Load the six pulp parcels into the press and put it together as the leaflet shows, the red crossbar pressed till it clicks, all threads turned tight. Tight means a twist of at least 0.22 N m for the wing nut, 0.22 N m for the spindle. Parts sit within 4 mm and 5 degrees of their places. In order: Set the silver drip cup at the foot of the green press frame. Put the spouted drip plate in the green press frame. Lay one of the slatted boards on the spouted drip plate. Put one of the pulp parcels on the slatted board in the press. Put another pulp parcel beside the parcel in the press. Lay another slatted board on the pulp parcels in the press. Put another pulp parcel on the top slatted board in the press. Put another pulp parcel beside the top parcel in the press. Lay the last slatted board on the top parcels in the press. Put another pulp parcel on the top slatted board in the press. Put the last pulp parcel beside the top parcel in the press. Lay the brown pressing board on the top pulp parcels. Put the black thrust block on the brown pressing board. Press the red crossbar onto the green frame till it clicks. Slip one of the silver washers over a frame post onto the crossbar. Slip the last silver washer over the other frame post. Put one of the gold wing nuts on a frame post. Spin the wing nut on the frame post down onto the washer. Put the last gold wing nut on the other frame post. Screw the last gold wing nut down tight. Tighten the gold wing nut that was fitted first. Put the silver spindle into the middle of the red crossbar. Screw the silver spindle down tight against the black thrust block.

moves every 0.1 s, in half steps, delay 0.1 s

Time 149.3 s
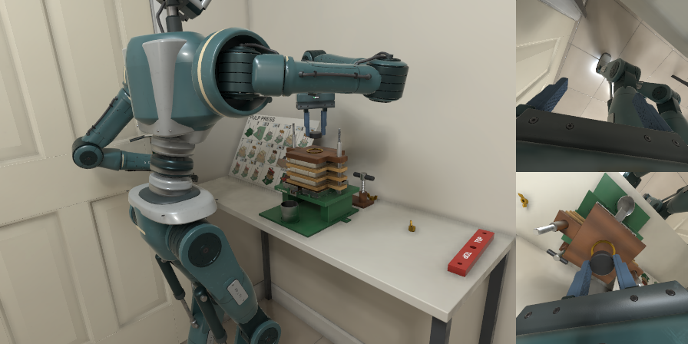C517 R542554509500600500400500501038e568512440 L425635540504599491583492445110e363556507

R496542500
R498532500
R500528500
R500526500500500500513
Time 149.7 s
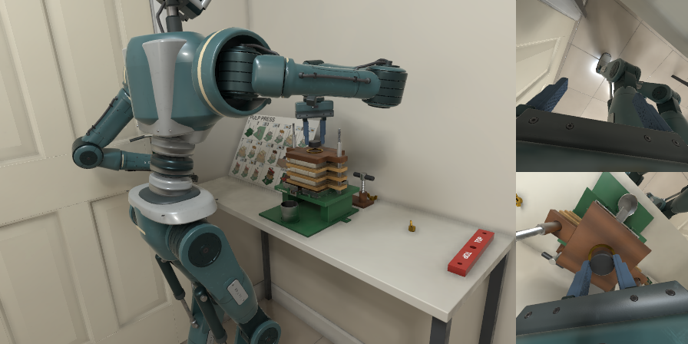C517 R541562509500600500400500501038e568516440 L425635540504599491583492445110e363556507

R500516500
hold
hold
R500500500
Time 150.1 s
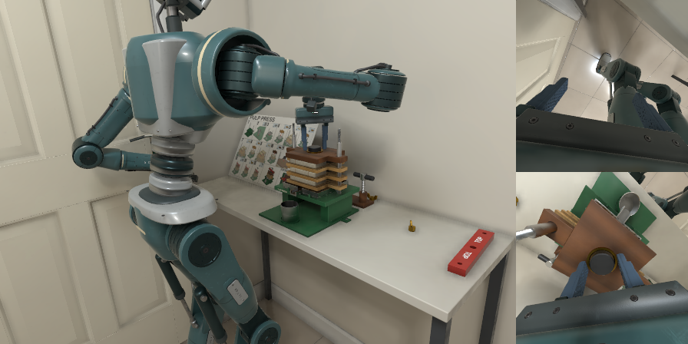C517 R541565509500600500400500501051e568518440 L425635540504599491583492445110e363556507

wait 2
R504474498500506500508
R510450496500514500500
R528450491500538500500
R546466485500562500500
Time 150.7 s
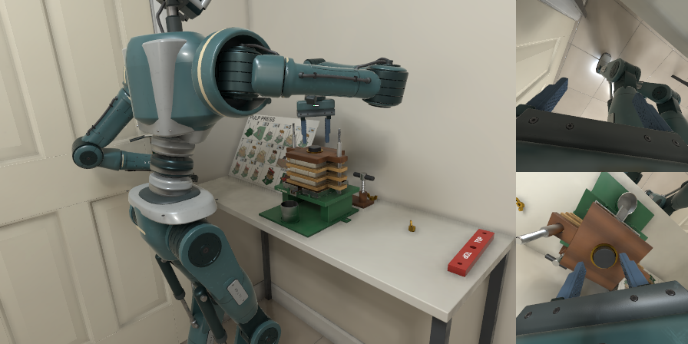C517 R544558508500600500401500515059e568514438 L425635540504599490583492445110e363556507

R557482480500574500500
R559492476500578500500
R559500472500578500500
R557506468500578498500
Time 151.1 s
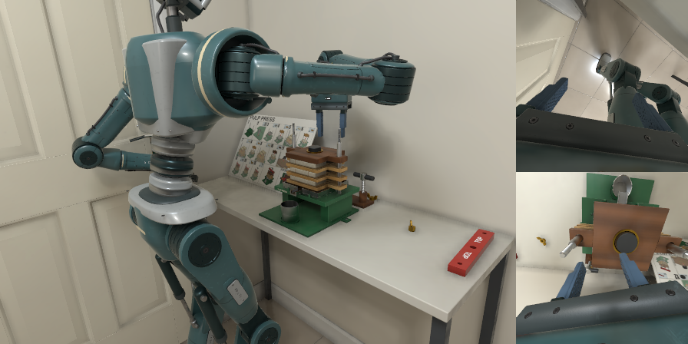C517 R557555503500600500425500566059e569513430 L425635540504599490583492445110e363556507

R557512464500576498500
R559516462500578500500
R559522458500578500500
R559528454500576498500
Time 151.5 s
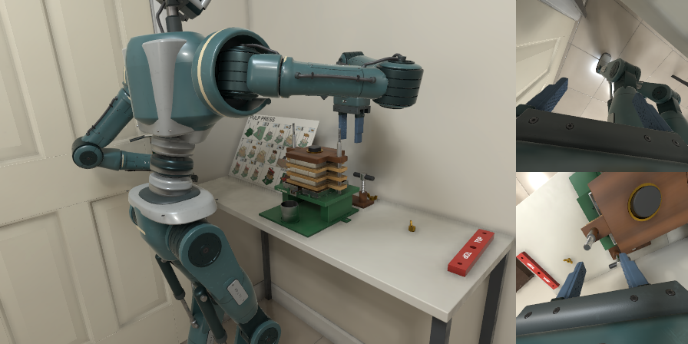C517 R568558496499600500467500594059e568514423 L425635540504599491583492445110e363556507

R559532450500576498500
R560536448500576500500
R560542446500576500500
R562546442498578500500
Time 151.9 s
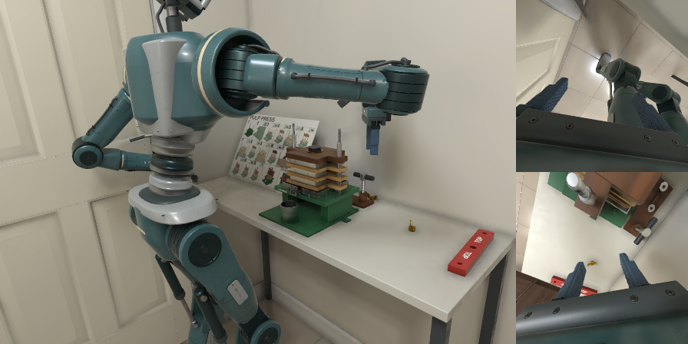C517 R581565485499600500523500597059e566516413 L425635540504599491583492445110e363556507

R562548440498576498500
R560548442500576498500
R558546442500576498500
R560546440500578498500e493500480
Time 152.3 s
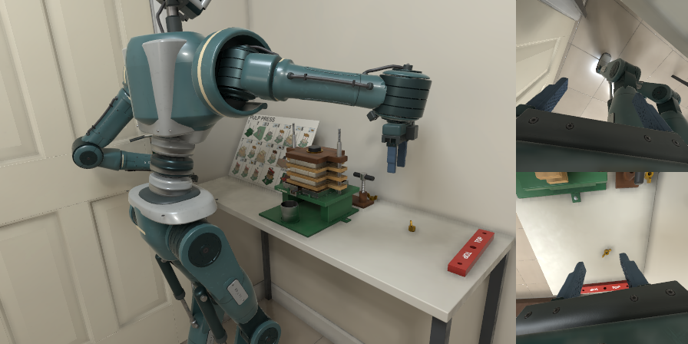C517 R594575472500600500573500569059e563518405 L425635540504599491583492445110e363556507

R562546440500578498500
R562546442500576498500
R560548442500576500500
R560546442500576500500
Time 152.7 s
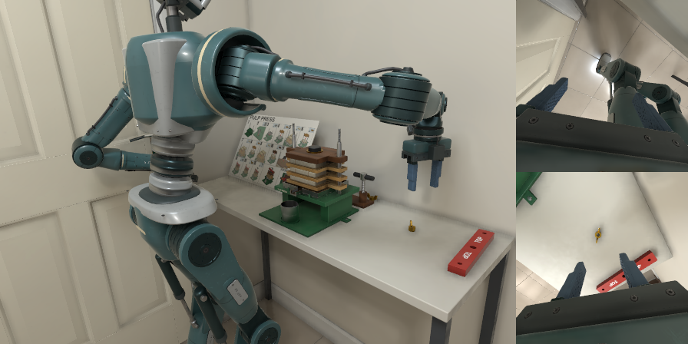C517 R607586460500600500599500517059e562519401 L425635540504599491583492444110e363556507

R560546442498576498500
R560546442498576498500
R560546442500576498500
R556542446500572498500
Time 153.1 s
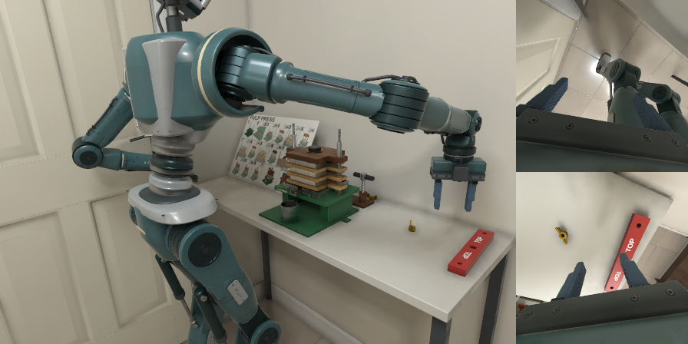C517 R620596447499600500592501460059e562522403 L425635540504599491583492445110e363556507

R545534455498558498500
R535526469498542498500
R518514485500522498500
R506504494
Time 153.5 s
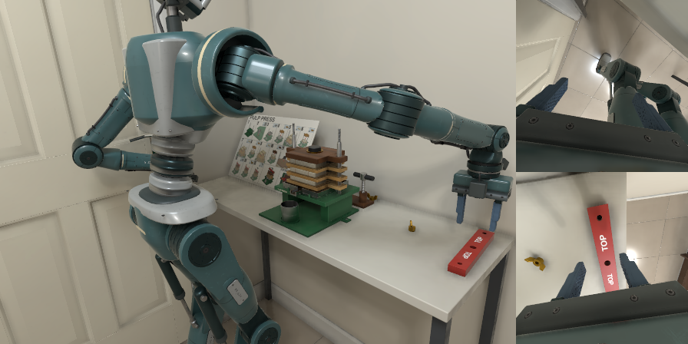C517 R629603438500600500569500428059e563526410 L425635540504599491583492445110e363556507

hold
hold
R502520500498500500496
R502538498500502500500
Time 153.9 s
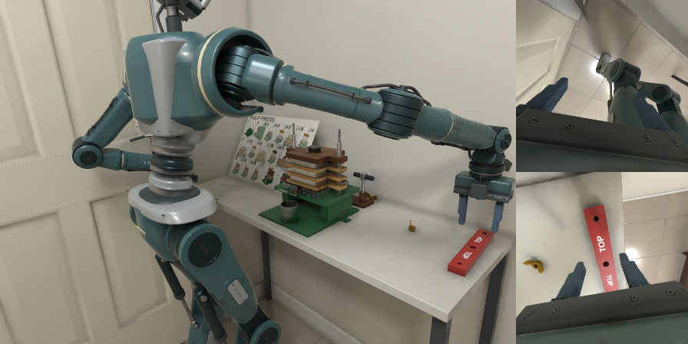C517 R629603438500600500568500427059e563526410 L425635540504599490583492445110e363556507

R502548498500502500500
R502544498
R502538500
R500532500
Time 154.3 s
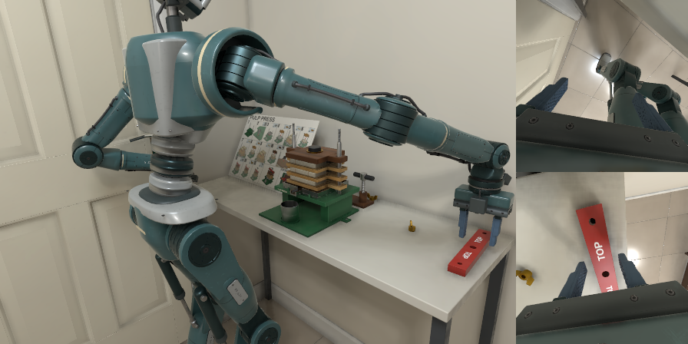C517 R630614437500600500568500426055e563532417 L425635540504599491583492445110e363556507

R500520500
hold
hold
R500498502500500500460
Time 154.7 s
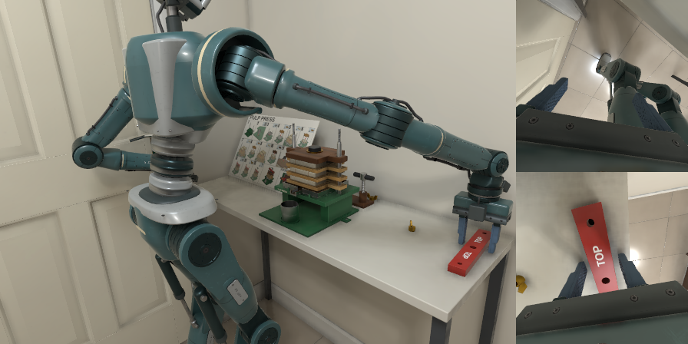C517 R630616437500600500568500426055e563533419 L425635540504599491583492445110e363556507

R500500500500500500460
R500500500500500500460
R500500500500500500460
hold
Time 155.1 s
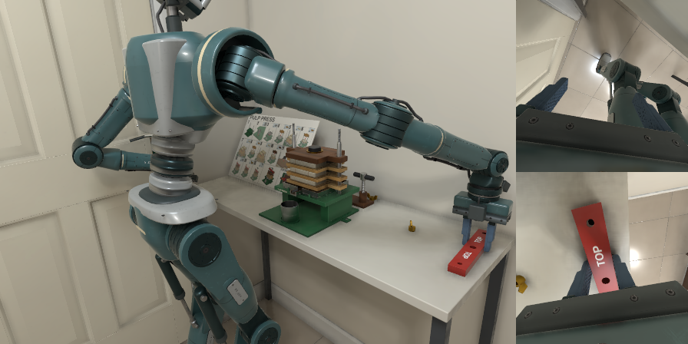C517 R630616437500600500568500426036e563533419 L425635540504599491583492445110e363556507

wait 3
R496474504
R488446510500496500500
R471424521500488500500
R453416535500482502500
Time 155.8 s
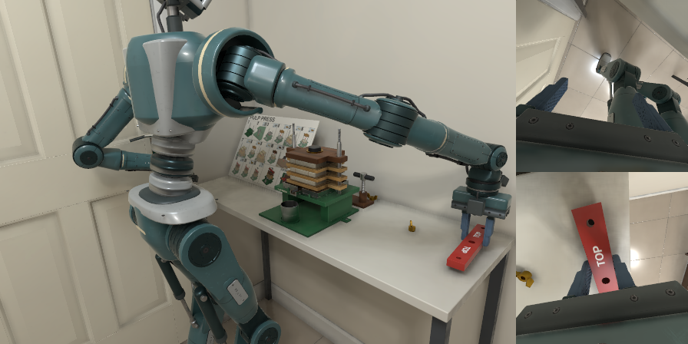C517 R629611438500600500569500427036e563530413 L425635540504599490583492445110e363556507

R443414542500480502500
R441416546500478502500
R441416546500476502500
R441418546500476502500
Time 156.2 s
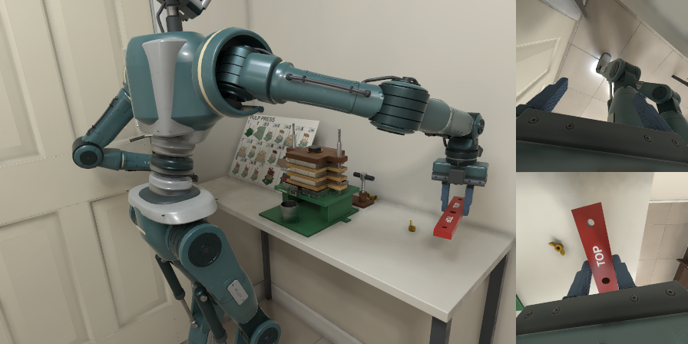C517 R617593447500600500579500438036e561522401 L425635540504599491583492445110e363556507

R441416546502478500500
R441416548502478500500
R441416548500476502500
R441416548500476502500
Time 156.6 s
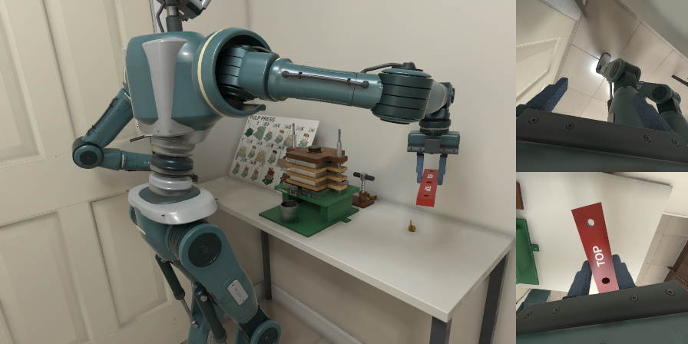C517 R605576456501600500588499452036e560516396 L425635540504599491583492444110e363556507

R441416548500476502500
R441416548500476502500e511480518
R437420550500474502500e515482528
R432428552500472500500e515486530
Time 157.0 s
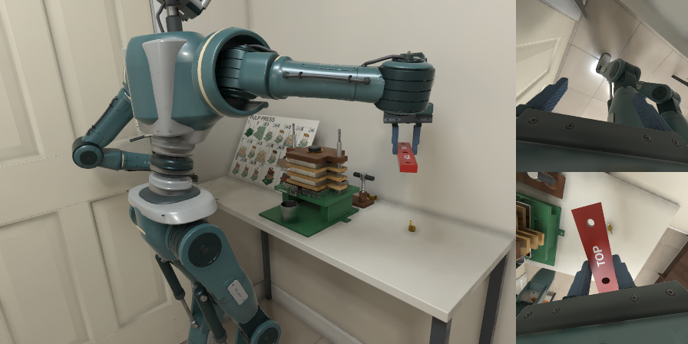C517 R591559466500600500595500469036e561512398 L425635540504599491583492445110e363556507

R428436556500470500500e517490538
R422444560500466500500e519492547
R418460562500462502500e520486557
R414472564500458502500e518478557
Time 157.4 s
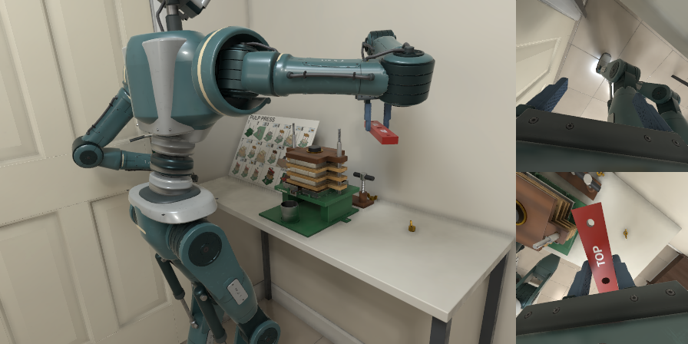C517 R576545478501600500600499491036e565510406 L425635540504599491583492445110e363556507

R412482564500456500500e516478564
R410490563500456500500e514474568 Le502494500
R408498563500456502500e512480578
R410496563500456502500e510490584
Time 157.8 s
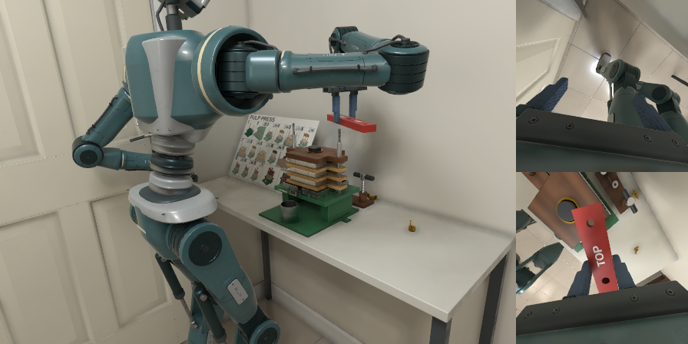C517 R557542491500600500597500523036e568505420 L425635540504599491583492445110e363556507

R412496564500456500500e501484590
R416498558500458500500e496472586
R431498548500466500500e494478570
R451498535500476500500e492488554
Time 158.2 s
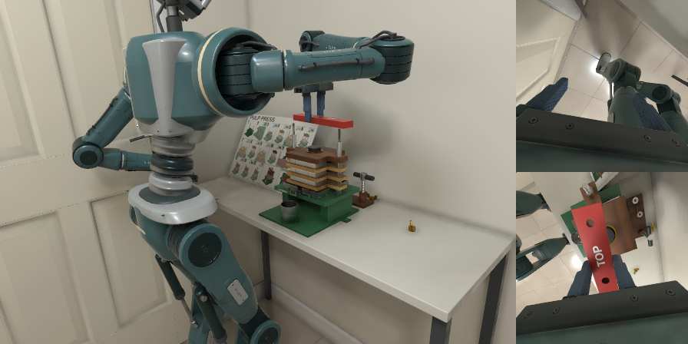C517 R538542505500600500584500554036e569501438 L425635540504599490583492445110e363556507

R475498517500486500500
R492496506
hold
hold
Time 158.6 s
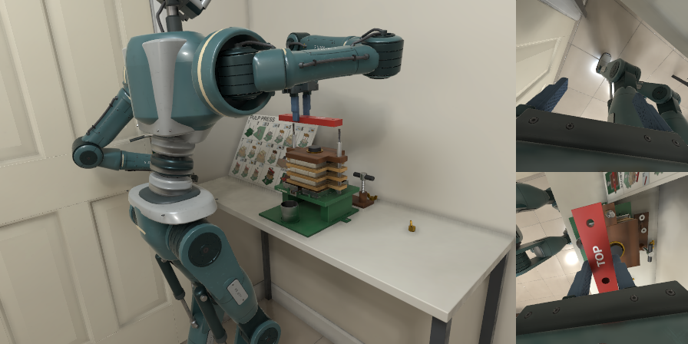C517 R531541510500600500577500563036e568500446 L425635540504599491583492444110e363556507

R516500512
R527502523
R527506525
R523510521500500500500
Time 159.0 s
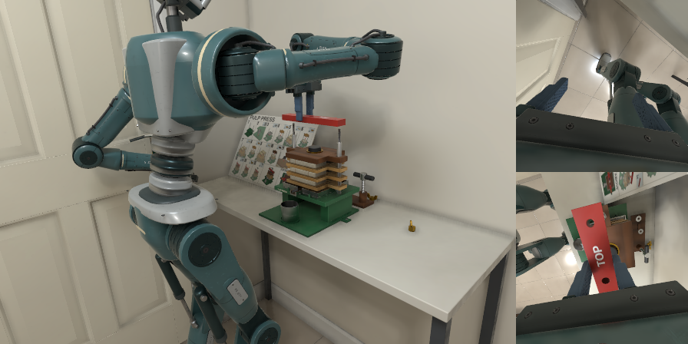C517 R535542513500600500577500563036e568500446 L425635540504599491583492445110e363556507

R514512510
R504514502
R500514500
R500512500
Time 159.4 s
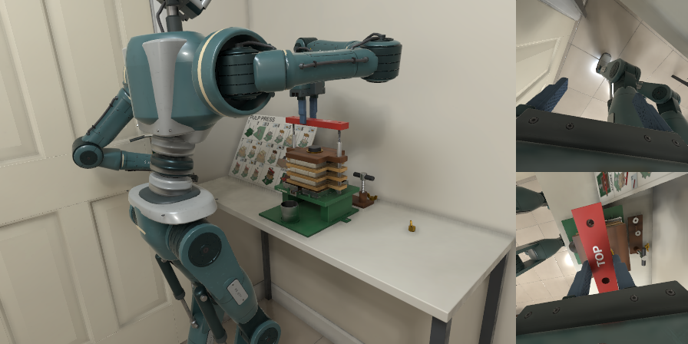C517 R537546515499600501577500563036e568503447 L425635540504599491583492445110e363556507

R500506498
hold
hold
R498498500498500500500
hold
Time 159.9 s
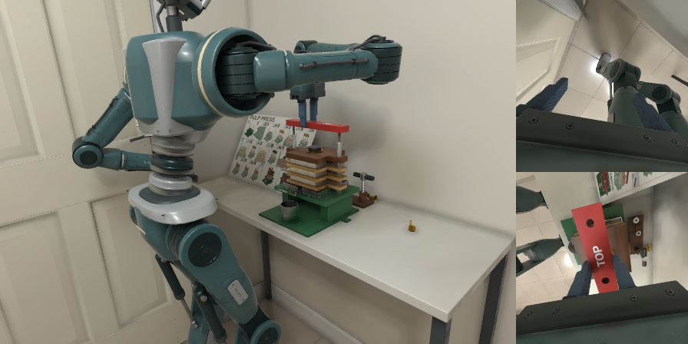C517 R537547515499600501577500563036e568503447 L425635540504599490583492445110e363556507

R500500500
R500516500
R500532500
R500536500
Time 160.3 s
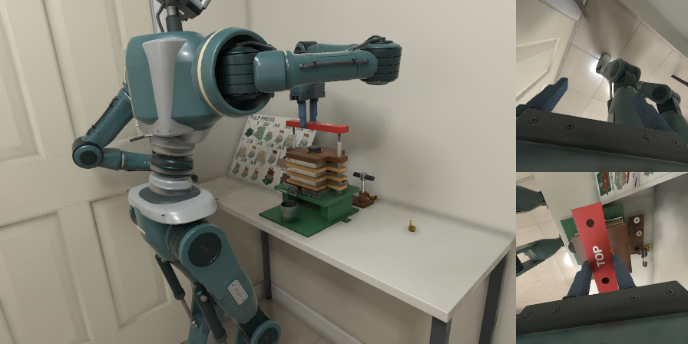C517 R537550515499600500577501563036e568505447 L425635540504599491583492445110e363556507

R500530500
R500526500
R500524500500500500500
R500530500
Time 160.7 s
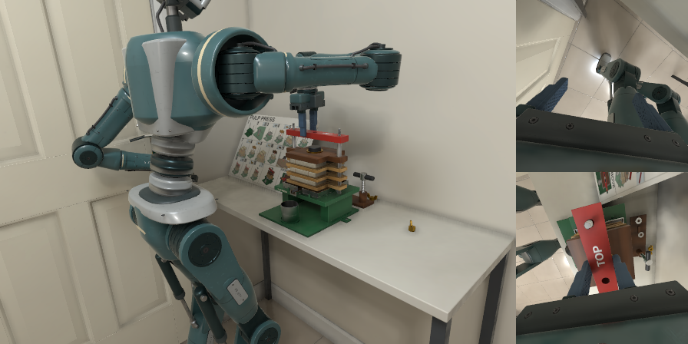C517 R537555515501600500578499563036e568507447 L425635540504599491583492444110e363556507

R500540500
R500540498
hold
hold
